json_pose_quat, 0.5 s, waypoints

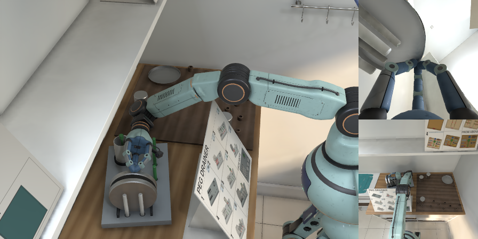R 637 224 177, -12 99 -8, -26 5 97, 0, tips 0 -10 146, 2 3 144, -4 2 145. Base. Camera 328 1128 1148, 14 -76 -64, -99 -17 -2
{"arm": {"position": [0.637, 0.224, 0.177], "rotation": [0.043, -0.137, 0.723, 0.675], "gripper": 0.000, "thumb": [0.000, -0.010, 0.146], "index": [0.002, 0.003, 0.144], "middle": [-0.004, 0.002, 0.145]}, "base": [0.000, 0.000, 0.000]}

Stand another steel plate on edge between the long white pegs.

{"arm": {"position": [0.637, 0.224, 0.176], "rotation": [0.043, -0.137, 0.724, 0.675], "gripper": 0.016, "thumb": [0.000, -0.022, 0.146], "index": [0.015, 0.010, 0.145], "middle": [-0.018, 0.009, 0.146]}}
